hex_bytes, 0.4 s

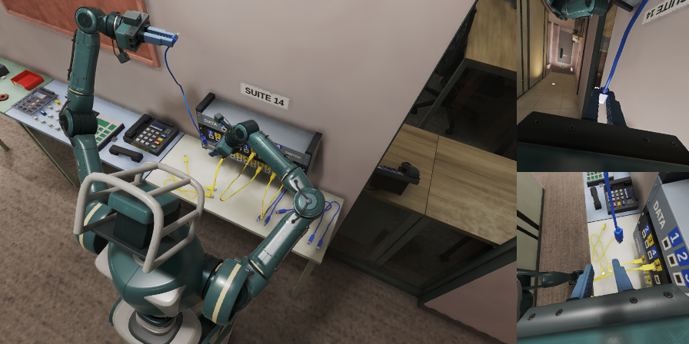R -126 850 713, -57 78 27, 39 -3 92, 34. L -219 450 756, 98 14 -15, 15 -1 99, 14. Base. Camera 1929, 3 81 59, 100 -4 0

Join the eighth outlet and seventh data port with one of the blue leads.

88F8148837E983989BB1A72D8178518037D3807FFF800800800
